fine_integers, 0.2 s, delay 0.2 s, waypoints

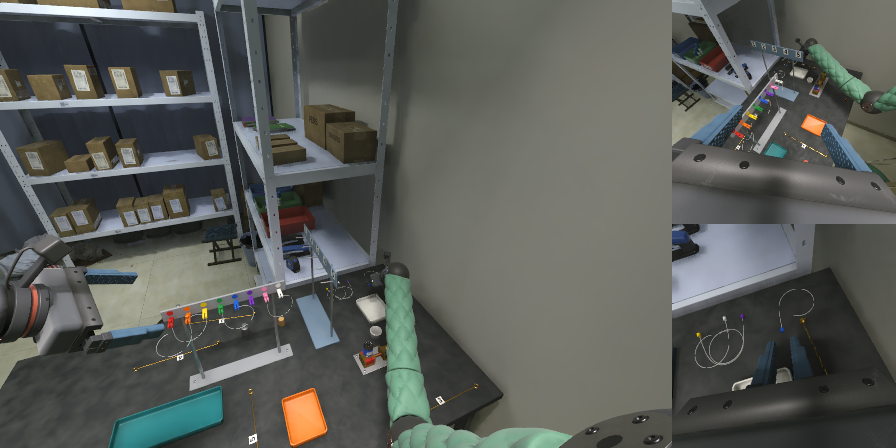R 880 -638 69, 68 -13 -72, -19 -98 0, 19. L 595 72 522, 38 -72 -58, -92 -26 -29, 110. Camera 143 -43 860, 77 -42 -48, -48 -88 0
88041,-63769,6939,28334,-2640,11491,1900,59517,7227,52204,19030,-16730,12294,11000

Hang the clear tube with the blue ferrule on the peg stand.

89160,-63797,6439,28337,-2565,11452,1900,59597,7273,52182,19026,-16736,12310,11000
